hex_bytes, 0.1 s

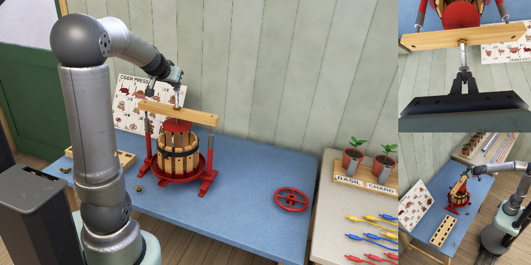R -78 402 1028, 31 64 70, -92 1 40, 12. Base. Camera 832, 1 51 86, 100 -2 0

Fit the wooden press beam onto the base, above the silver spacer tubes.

8127FE811800800800FFB800800800
